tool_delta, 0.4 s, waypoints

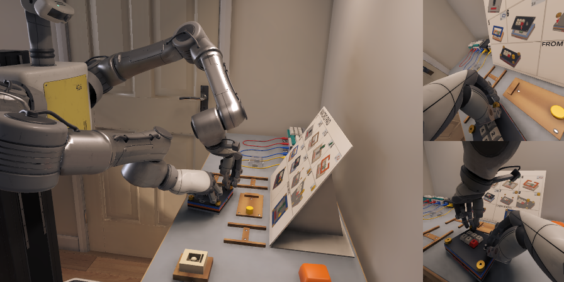R -3 436 866, 25 80 54, 97 -24 -10, 6, tips 17 40 134, 26 61 135, 7 62 135, -11 44 71. L 68 436 956, 1 100 -1, -54 0 -84, 14, tips 16 -35 134, 25 -64 135, 7 -66 135, -11 -47 60. Base. Camera 481, 1 30 95, 100 -2 0

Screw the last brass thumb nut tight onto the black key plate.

R491496513501499501519t496480503i500500500m500500501r500500500 L503499502501499411492t500496501i501505500m500505500r500504511 B500500500
